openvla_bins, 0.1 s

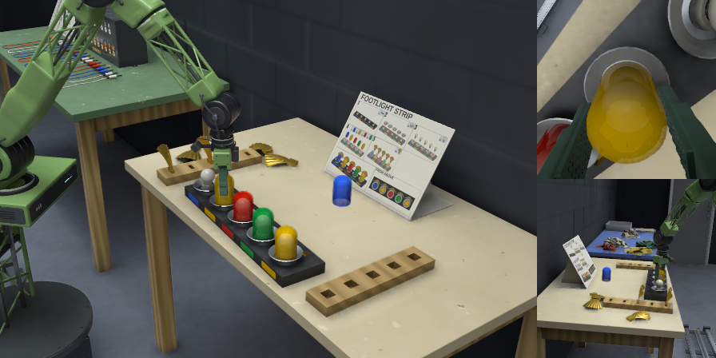R -130 29 1911, 0 90 44, -2 -44 90, 55. Base. Camera 959, 0 -90 -44

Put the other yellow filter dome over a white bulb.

128 129 129 128 128 128 131 128 128 128
